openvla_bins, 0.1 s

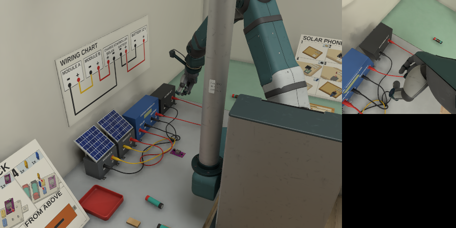R 37 -73 1310, -45 86 22, 41 -2 91, 14, tips 17 27 106, 17 67 108, 7 43 74. Base. Camera 811, 0 -84 -54

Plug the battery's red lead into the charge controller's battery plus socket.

134 123 122 128 129 129 36 128 128 128 128 128 128 128 128 128 128 128 128
